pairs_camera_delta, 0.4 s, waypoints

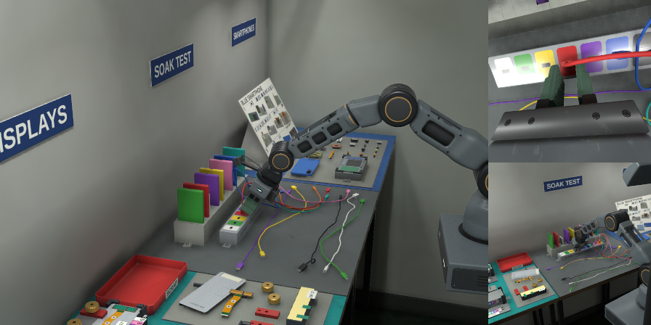R 15 128 1833, -48 77 43, 30 -32 90, 20. Base. Camera 802, 0 -94 -34

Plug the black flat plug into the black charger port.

position x=+53 y=-48 z=-65 rotation rx=-16.9 ry=+13.2 rz=+4.7 | base forward=+0 left=+0 turn_left=+0.0
